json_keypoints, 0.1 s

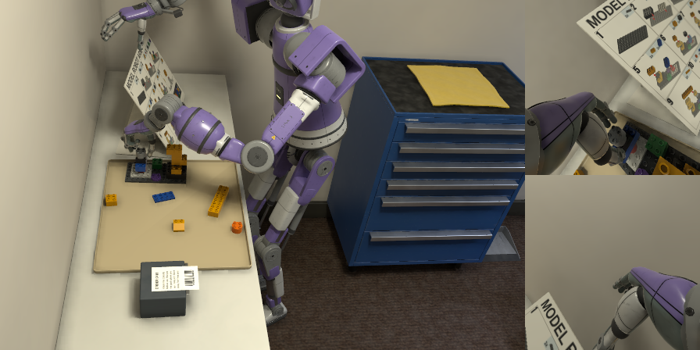R 476 -274 1206, 39 0 -92, 92 0 39, 96, tips 15 -12 123, 21 106 124, 4 106 125, -13 107 122. L 505 -32 958, 0 0 -100, -63 77 0, 46, tips 15 -16 124, 24 -77 126, 7 -77 125, -10 -40 66. Base. Camera 905 1318 1990, -42 -66 -62, -88 46 11
{"right": {"points": [428.4, -275.0, 1316.8, 422.3, -274.3, 1183.6, 528.9, -274.6, 1229.2], "thumb": [14.9, -12.1, 123.1], "index": [21.1, 105.7, 124.2], "middle": [3.9, 106.3, 125.3], "ring": [-12.6, 106.7, 121.6]}, "left": {"points": [504.8, -31.7, 1077.9, 483.9, -6.3, 957.9, 525.6, -57.3, 957.9], "thumb": [14.5, -16.1, 124.2], "index": [23.8, -77.1, 125.6], "middle": [6.6, -77.0, 124.9], "ring": [-10.2, -40.4, 66.1]}, "base": [0.0, 0.0, 0.000]}

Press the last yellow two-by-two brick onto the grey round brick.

{"right": {"points": [428.2, -275.2, 1316.8, 422.0, -274.6, 1183.7, 528.7, -274.8, 1229.3], "thumb": [14.9, -12.0, 123.1]}, "left": {"points": [510.7, -26.8, 1085.8, 489.0, -2.0, 965.8, 532.3, -51.7, 965.8], "thumb": [14.6, -16.2, 124.2], "index": [23.8, -77.6, 125.6], "middle": [6.6, -76.8, 124.9], "ring": [-10.2, -40.4, 66.2]}, "base": [0.1, 0.0, 0.000]}
